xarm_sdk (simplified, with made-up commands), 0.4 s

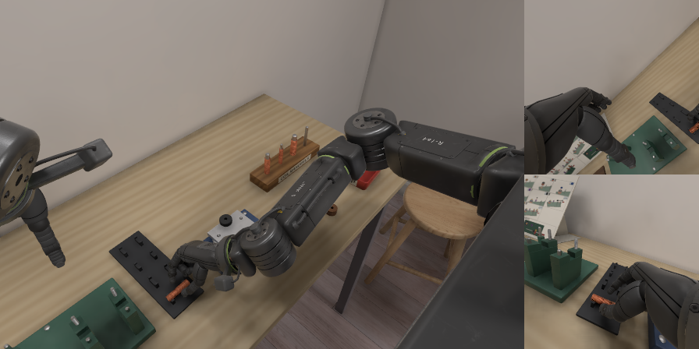R 458 125 36, 11 51 -85, 98 8 18, 10, tips 13 23 104, 13 56 106, 5 36 62, -9 34 55, -18 33 50. L 474 257 298, 0 0 -100, -100 0 0, 81, tips 13 10 103, 18 -89 104, 3 -90 105, -11 -90 102, -24 -88 86. Camera 132 250 620, 51 -51 -69, -69 -72 2
right.set_servo_cartesian([457.7, 124.7, 35.7, 168.4, -29.5, 100.7])
right.set_gripper_position(107)
right.move_thumb(12.6, 23.3, 104.3)
right.move_index(12.9, 55.8, 105.8)
right.move_middle(4.9, 36.2, 61.9)
right.move_ring(-8.6, 34.2, 55.2)
right.move_little(-18.0, 32.5, 49.9)
left.set_servo_cartesian([474.2, 256.7, 297.5, 179.9, -0.1, -89.9])
left.set_gripper_position(850)
left.move_thumb(12.6, 10.3, 103.3)
left.move_index(17.8, -89.0, 104.3)
left.move_middle(3.4, -89.5, 105.2)
left.move_ring(-10.6, -90.1, 102.1)
left.move_little(-23.7, -87.9, 85.7)

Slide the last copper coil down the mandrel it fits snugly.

right.set_servo_cartesian([459.6, 127.1, 24.2, 168.3, -29.5, 100.7])
right.set_gripper_position(0)
right.move_thumb(12.7, 30.0, 104.3)
right.move_index(14.0, 45.4, 105.6)
right.move_middle(5.2, 36.0, 61.3)
right.move_ring(-8.6, 34.2, 55.3)
right.move_little(-17.8, 32.5, 49.9)
left.set_servo_cartesian([474.0, 256.5, 297.5, 179.9, 0.0, -89.9])
